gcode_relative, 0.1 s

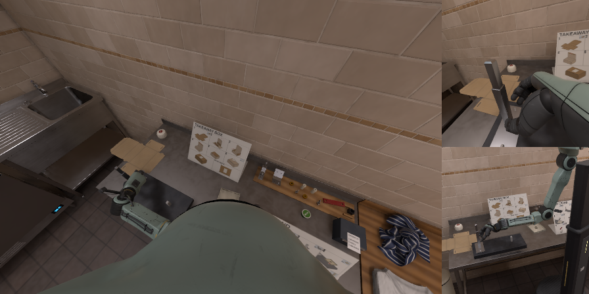R 420 575 140, 24 62 -74, 94 -35 1, 45, tips 19 25 148, 31 88 150, 8 88 150, -13 49 80. Base. Head 6 53. Camera 104 7 963, 60 6 -80, 10 -100 0

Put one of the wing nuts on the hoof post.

G91 G1 X-0.5 Y-2.7 Z2.3 A0.0 B0.3 C0.0 S44.6
